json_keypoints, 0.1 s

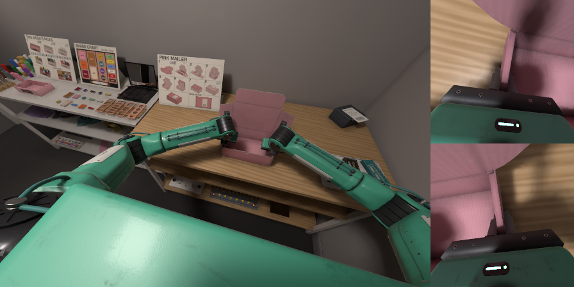R 629 -132 18, 41 -3 -91, 2 -100 4, 10. L 630 99 18, 41 2 -91, 0 -100 -3, 10. Base. Camera 119 21 639, 60 16 -78, 27 -96 0
{"right": {"points": [579.6, -128.5, 127.9, 628.2, -116.8, 17.8, 628.8, -147.2, 19.0]}, "left": {"points": [581.0, 96.0, 127.8, 629.9, 83.6, 17.8, 629.9, 113.8, 18.6]}, "base": [0.0, 0.0, 0.000]}

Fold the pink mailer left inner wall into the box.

{"right": {"points": [578.1, -126.4, 115.7, 629.7, -119.2, 6.7, 630.1, -147.2, 8.7]}, "left": {"points": [579.6, 93.1, 102.1, 631.9, 83.7, -6.5, 632.0, 112.0, -5.2]}, "base": [0.0, 0.1, 0.000]}
